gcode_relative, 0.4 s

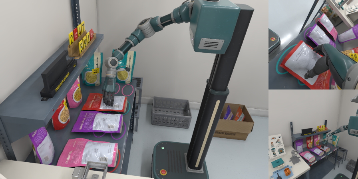R 508 -7 73, 1 -12 -99, -5 99 -12, 94, tips 15 -8 124, 21 102 125, 4 101 125, -13 102 122, -27 98 106. Base. Camera 310 1050 850, 5 -83 -55, -99 -10 5

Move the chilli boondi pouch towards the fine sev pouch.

G91 G1 X-1.1 Y-7.7 Z-13.5 A0.2 B-0.3 C-17.1 S93.9
